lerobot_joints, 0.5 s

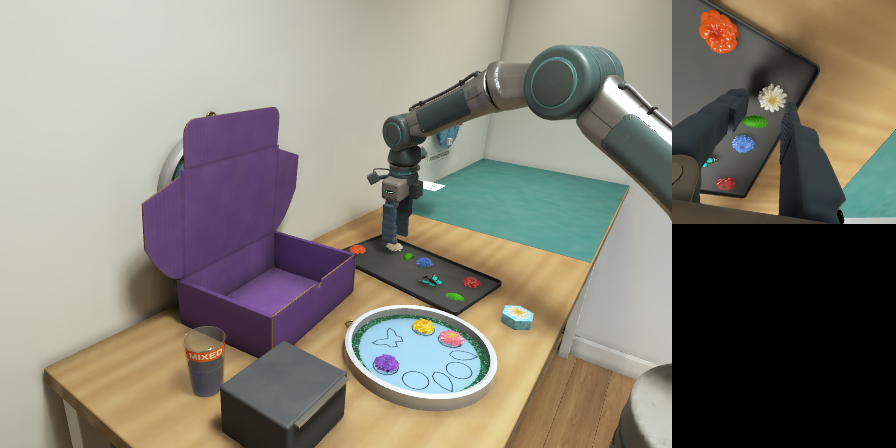R joints 15 53 64 -7 61 163, 710 -212 868, 1 -12 -99, 10 -99 12, 44. Torso joints 110. Base. Camera 162 686 1292, 60 -71 -37, -75 -66 5
{"j1.pos": 15.1, "j2.pos": 52.6, "j3.pos": 64.2, "j4.pos": -7.4, "j5.pos": 61.0, "j6.pos": 162.8, "grip.pos": 49, "t1.pos": 109.9, "forward.pos": 0.0, "left.pos": 0.0, "turn_left.pos": 0.0}

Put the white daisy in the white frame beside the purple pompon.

{"j1.pos": 15.1, "j2.pos": 52.6, "j3.pos": 64.3, "j4.pos": -7.5, "j5.pos": 60.3, "j6.pos": 163.3, "grip.pos": 49, "t1.pos": 109.9, "forward.pos": 0.1, "left.pos": -0.1, "turn_left.pos": 0.0}
